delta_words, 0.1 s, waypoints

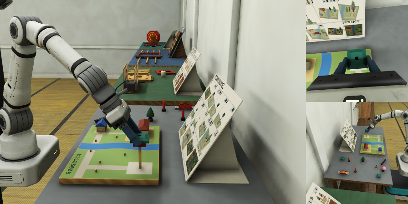R -46 368 883, 58 81 -2, -3 0 -100, 57. Base. Camera 495, 0 28 96, 100 0 0

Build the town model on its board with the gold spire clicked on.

R down 55 tipleft 1 close 9 B500500500
